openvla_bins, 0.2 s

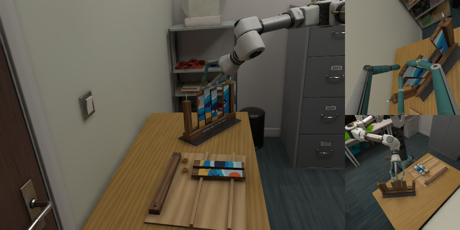R 143 -134 1246, -48 39 79, 49 86 -13, 29, tips 0 -14 196, 23 7 198, -24 7 198. Base. Camera 595, -8 -92 -38

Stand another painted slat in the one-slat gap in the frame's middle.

128 132 130 128 128 128 21 128 128 128 128 128 128 128 128 128 128 128 128
